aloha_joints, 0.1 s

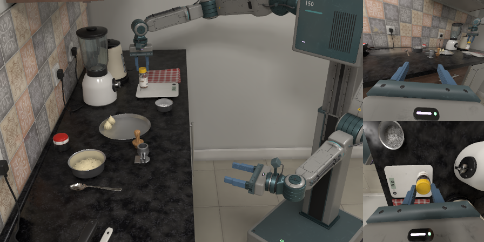R joints -4 77 62 81 -80 104, 390 -824 156, 0 1 -100, 75 -66 0, 38. L joints 28 -3 55 90 -68 -98, 707 4 105, 34 -94 0, -94 -34 0, 75. Torso joints 927. Camera 1623 688 961, -61 -62 -50, -70 71 -2
[0.484, -0.061, 0.956, 1.570, -1.187, -1.714, 0.69, -0.078, 1.345, 1.079, 1.411, -1.396, 1.808, 0.34, 0.927]

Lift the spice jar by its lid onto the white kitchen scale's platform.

[0.484, -0.060, 0.955, 1.570, -1.187, -1.714, 0.69, -0.184, 1.389, 1.029, 1.511, -1.320, 1.745, 0.26, 0.927]
